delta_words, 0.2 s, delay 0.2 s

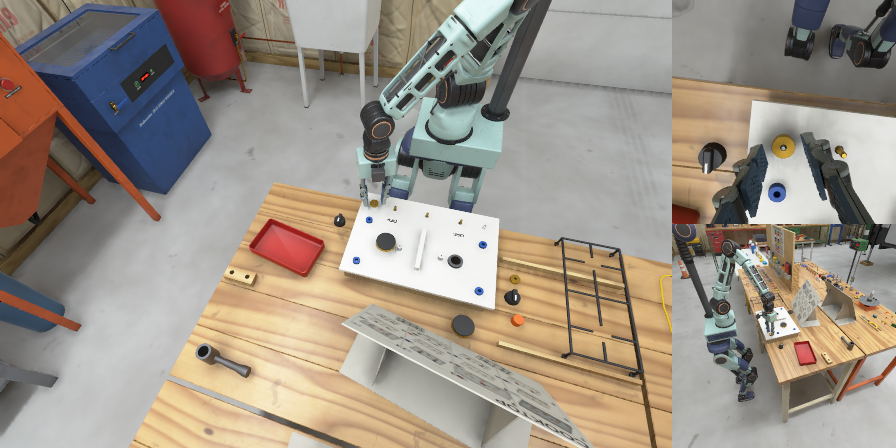R 66 763 608, 1 100 0, 100 -1 8, 41. Base. Camera 1717, -5 82 56, 100 6 0

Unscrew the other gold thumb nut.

R down 10 tipaway 0 B500500500
